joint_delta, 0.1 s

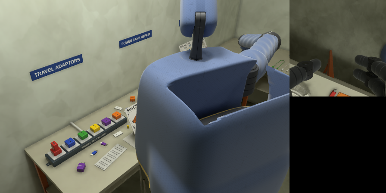R joints 88 65 -117 43 -74 20 -64, 652 -956 151, -9 4 -100, -70 71 9, 66, tips 0 -45 172, 15 43 173, -15 43 173. Torso joints 916. Base. Camera -544 462 1134, 76 -37 -54, -44 -90 -1

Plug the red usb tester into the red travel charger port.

R470492565504490464742477t500513487i500487487m500487487 B500500500
